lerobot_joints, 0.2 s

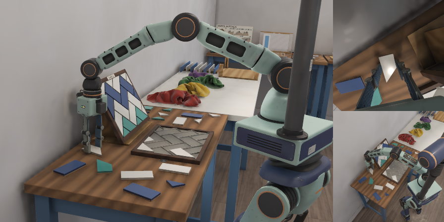R joints -36 62 2 60 -1 58 26, 544 397 27, -1 1 -100, 21 -98 -1, 47. Torso joints 399. Base. Camera -536 1175 554, 65 -70 -29, -72 -69 4
{"j1.pos": -36.3, "j2.pos": 62.1, "j3.pos": 2.1, "j4.pos": 59.7, "j5.pos": -1.3, "j6.pos": 58.2, "j7.pos": 25.7, "grip.pos": 34, "t1.pos": 399.0, "forward.pos": 0.0, "left.pos": 0.0, "turn_left.pos": 0.0}

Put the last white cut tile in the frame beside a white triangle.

{"j1.pos": -36.2, "j2.pos": 60.1, "j3.pos": 2.4, "j4.pos": 61.1, "j5.pos": -1.6, "j6.pos": 58.8, "j7.pos": 24.7, "grip.pos": 30, "t1.pos": 399.0, "forward.pos": 0.0, "left.pos": -0.3, "turn_left.pos": 0.0}
